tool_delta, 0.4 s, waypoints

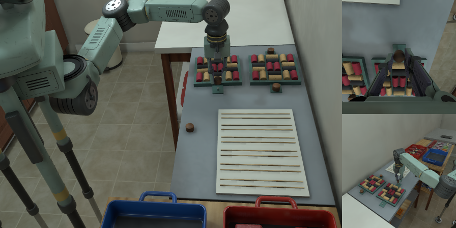R 86 727 997, 0 100 0, -100 0 8, 25. Base. Camera 795, -7 66 74, 99 11 0

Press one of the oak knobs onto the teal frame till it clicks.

R501499506500500500495 B500500500
